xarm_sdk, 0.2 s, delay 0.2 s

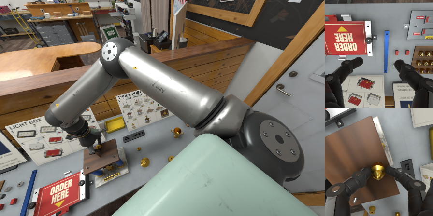R 524 75 195, -1 0 -100, 86 -52 -1, 22, tips 0 -22 145, 23 97 133, 0 17 146, -23 97 134. L 514 500 262, -1 0 -100, 33 94 0, 55, tips 0 37 145, 23 -102 129, 0 -36 147, -23 -103 129. Base. Camera 117 -46 786, 51 -42 -75, -63 -77 0
right.set_servo_cartesian([523.8, 75.0, 195.4, -179.7, 0.1, 58.8])
right.set_gripper_position(146)
right.move_thumb(0.0, -21.9, 144.8)
right.move_index(23.0, 97.3, 133.5)
right.move_middle(0.0, 17.5, 146.4)
right.move_ring(-23.0, 97.0, 133.6)
left.set_servo_cartesian([513.6, 499.7, 261.8, -179.8, -0.2, 160.5])
left.set_gripper_position(373)
left.move_thumb(0.0, 37.3, 144.5)
left.move_index(23.0, -102.1, 129.3)
left.move_middle(0.0, -35.8, 146.7)
left.move_ring(-23.0, -103.0, 128.6)
base.move(0.0, 0.0, 0.0)

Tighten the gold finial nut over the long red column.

right.set_servo_cartesian([522.4, 74.6, 195.5, -179.8, 0.2, 18.8])
right.set_gripper_position(47)
right.move_thumb(0.0, -10.3, 141.0)
right.move_index(23.0, 87.3, 140.6)
right.move_middle(0.0, 2.1, 140.4)
right.move_ring(-23.0, 86.7, 140.3)
left.set_servo_cartesian([513.4, 499.6, 262.0, -179.8, -0.2, 160.5])
left.set_gripper_position(376)
left.move_thumb(0.0, 37.7, 144.5)
left.move_index(23.0, -101.4, 129.8)
left.move_middle(0.0, -36.3, 146.7)
left.move_ring(-23.0, -102.4, 128.9)
